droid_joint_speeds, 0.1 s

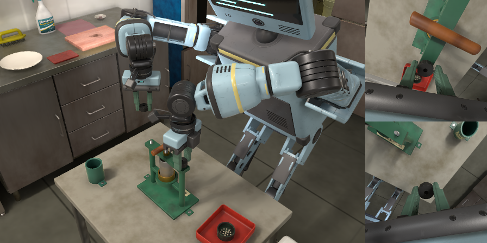R joints 137 38 -91 100 -74 98 -162, 499 -177 236, 0 -1 -100, 70 -71 1, 28. L joints 153 10 -127 81 -50 71 154, 553 64 195, 1 0 -100, -98 -19 -1, 35. Torso joints 380. Base. Camera 1035 571 857, -55 -58 -60, -73 69 0

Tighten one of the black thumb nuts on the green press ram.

[-0.03, 0.01, -0.01, 0.01, -0.01, -0.02, 0.00, 1.00, -0.44, 0.20, 0.65, -0.01, -0.64, 0.40, -1.74, 0.99, 0.010, 0.000, 0.000, 0.00]
